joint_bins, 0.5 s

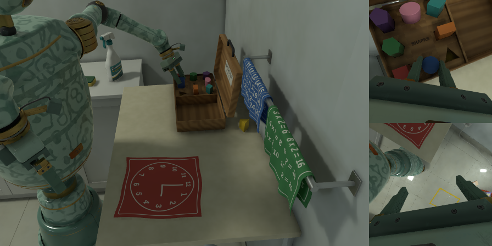R joints 121 68 -90 134 150 -110 33, 320 -236 351, 6 17 -98, 94 -34 0, 110. L joints 96 122 -121 94 123 -43 -37, 221 649 85, 50 -4 -87, -8 -100 0, 35. Torso joints 398. Base. Camera 778 -525 805, -34 72 -60, 92 40 -4

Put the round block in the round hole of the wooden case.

128 128 128 128 128 128 128 255 133 126 119 124 129 133 123 68 128 128 128 128
